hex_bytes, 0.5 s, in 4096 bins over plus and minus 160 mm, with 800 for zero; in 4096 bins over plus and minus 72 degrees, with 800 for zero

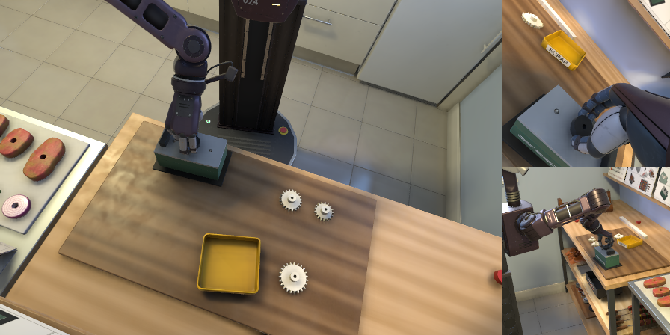R -75 565 364, 0 100 1, -15 1 -99, 24, tips 12 21 104, 20 58 105, 5 58 105, -8 35 48, -18 34 44. Base. Camera 665, 8 88 47, 100 -9 0

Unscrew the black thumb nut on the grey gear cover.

7FC7EF8037FE7F6317E3A8007CA81780281380780081A80D7F380B7F67FC80C7F4800800800
